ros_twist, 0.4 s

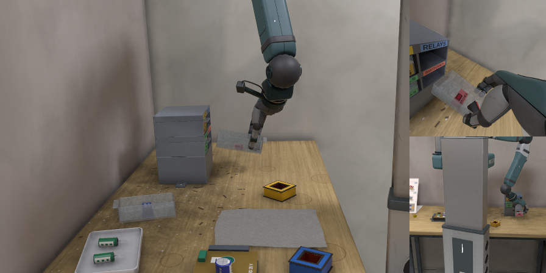R 313 -251 86, 31 9 -95, 31 -95 1, 53, tips 15 11 124, 21 79 125, 4 79 125. Base. Camera -73 813 386, 43 -87 -24, -90 -43 -6

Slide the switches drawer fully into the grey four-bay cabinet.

twist: {linear: {x: 0.004, y: 0.008, z: 0.017}, angular: {x: 0.04, y: -0.09, z: -0.10}}
gripper: {position: 0.038}
thumb: {thumb_x: 0.000, thumb_y: 0.000, thumb_z: 0.000}
index: {index_x: 0.000, index_y: 0.000, index_z: 0.000}
middle: {middle_x: 0.000, middle_y: 0.000, middle_z: 0.000}
cmd_vel: {linear: {x: 0.000, y: 0.000}, angular: {z: 0.000}}
